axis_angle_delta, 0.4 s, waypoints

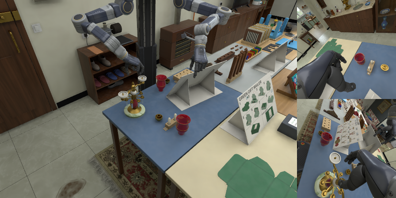R 388 -253 290, 0 0 -100, 10 100 0, 60, tips 15 9 124, 23 84 126, 6 84 125, -10 40 66, -22 39 59. L 575 51 342, -4 -17 -98, -97 25 0, 48, tips 15 -4 124, 15 -89 125, 6 -44 74, -10 -40 66, -21 -40 59. Base. Camera 1410 -500 917, -74 25 -63, 32 95 0

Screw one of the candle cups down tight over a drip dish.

right position: -5.9 14.0 -0.1; rotation: 0.01 0.01 1.00 21.8; gripper: 6.0; thumb: 0.0 0.0 0.0; index: 0.0 0.0 0.0; middle: 0.0 0.0 0.0; little: 0.0 0.0 0.0
left position: 0.0 0.0 0.1; gripper: 4.8; thumb: 0.0 0.0 0.0; index: 0.0 -0.1 0.0; middle: 0.0 0.0 -0.1; ring: 0.0 0.0 -0.1; little: 0.0 0.0 0.0
base: 0.0 0.0 0.0
